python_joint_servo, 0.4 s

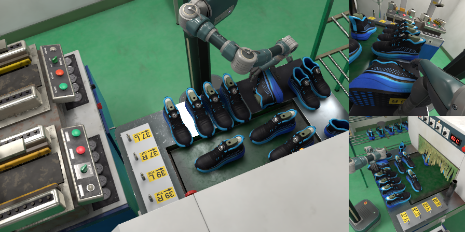R joints 78 -2 -109 83 -90 114 43, 415 17 59, 23 -28 -93, -62 -78 8, 96, tips 14 -29 114, 21 118 117, 4 118 119, -12 118 115, -31 125 84. Torso joints 718. Base. Camera 1118 -980 1711, -45 26 -85, 65 75 -11
arm.servo_j([1.363, -0.027, -1.910, 1.441, -1.567, 1.998, 0.758])
arm.gripper.move(0.096)
arm.move_thumb(0.014, -0.029, 0.114)
arm.move_index(0.021, 0.118, 0.117)
arm.move_middle(0.004, 0.118, 0.119)
arm.move_ring(-0.012, 0.118, 0.115)
arm.move_little(-0.031, 0.125, 0.084)
torso.move(0.718)
base.move(0.000, 0.000, 0.000)

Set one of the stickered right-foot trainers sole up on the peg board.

arm.servo_j([1.357, -0.027, -1.907, 1.427, -1.569, 1.989, 0.736])
arm.move_thumb(0.015, -0.026, 0.115)
arm.move_index(0.021, 0.119, 0.117)
arm.move_middle(0.004, 0.120, 0.118)
arm.move_ring(-0.012, 0.120, 0.114)
